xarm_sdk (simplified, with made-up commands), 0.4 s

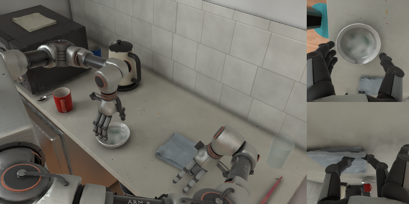R 608 -165 20, -13 39 -91, -95 -32 0, 12, tips 0 -15 145, 23 102 130, 0 14 147, -23 103 129. L 428 147 77, 0 0 -100, 93 37 0, 112, tips 0 66 145, 23 -64 146, 0 -64 146, -23 -63 146. Base. Camera 108 -647 857, 43 66 -61, 84 -54 1
right.set_servo_cartesian([608.2, -164.9, 20.3, -179.9, 24.0, -71.2])
right.set_gripper_position(78)
right.move_thumb(0.0, -15.3, 145.4)
right.move_index(23.0, 101.7, 130.0)
right.move_middle(0.0, 13.9, 147.1)
right.move_ring(-23.0, 103.1, 128.5)
left.set_servo_cartesian([428.0, 147.1, 77.3, -179.8, 0.0, 111.6])
left.set_gripper_position(754)
left.move_thumb(0.0, 65.9, 145.2)
left.move_index(23.0, -64.2, 146.4)
left.move_middle(0.0, -63.8, 146.3)
left.move_ring(-23.0, -62.8, 146.4)
base.move(0.0, 0.0, 0.0)

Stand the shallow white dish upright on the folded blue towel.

right.set_servo_cartesian([608.4, -164.9, 19.1, -180.0, 24.0, -71.2])
right.set_gripper_position(91)
right.move_thumb(0.0, -17.0, 145.7)
right.move_index(23.0, 103.6, 128.0)
right.move_middle(0.0, 14.4, 146.6)
right.move_ring(-23.0, 103.6, 128.9)
left.set_servo_cartesian([428.4, 147.2, 73.9, -179.8, 0.0, 111.6])
left.set_gripper_position(850)
left.move_thumb(0.0, 89.1, 137.1)
left.move_index(23.0, -86.9, 138.6)
left.move_middle(0.0, -87.4, 138.7)
left.move_ring(-23.0, -87.0, 138.5)
base.move(-0.1, -0.1, 0.0)
